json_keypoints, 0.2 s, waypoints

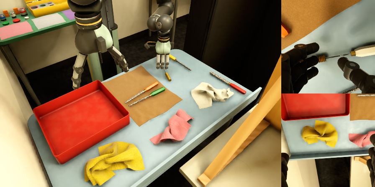R 548 -307 363, 0 0 -100, 0 100 0, 126, tips 0 -75 145, 23 74 147, 0 74 147, -23 74 147. L 336 138 75, 1 0 -100, -78 63 -1, 31, tips 0 25 145, 23 -23 147, 0 -23 147, -23 -23 147. Base. Camera 974 -470 714, -58 41 -70, 60 80 -2
{"right": {"points": [548.7, -307.4, 482.8, 548.4, -380.2, 362.7, 548.4, -234.1, 362.9], "thumb": [0.0, -75.3, 145.1], "index": [23.0, 73.6, 146.7], "middle": [0.0, 73.6, 146.7], "ring": [-23.0, 73.6, 146.7]}, "left": {"points": [334.9, 138.7, 194.6, 316.4, 154.3, 74.4, 355.8, 122.3, 74.8], "thumb": [0.0, 25.0, 145.4], "index": [23.0, -23.3, 147.0], "middle": [0.0, -23.5, 146.6], "ring": [-23.0, -23.2, 147.0]}, "base": [0.0, 0.0, 0.000]}

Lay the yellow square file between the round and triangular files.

{"right": {"points": [548.6, -307.2, 482.9, 548.4, -380.1, 362.9, 548.4, -234.0, 363.0]}, "left": {"points": [311.1, 190.5, 195.9, 297.6, 212.2, 75.9, 326.9, 170.1, 75.9], "index": [23.0, -23.4, 147.0], "middle": [0.0, -24.6, 146.6], "ring": [-23.0, -23.7, 147.0]}, "base": [-0.2, 0.3, 0.000]}
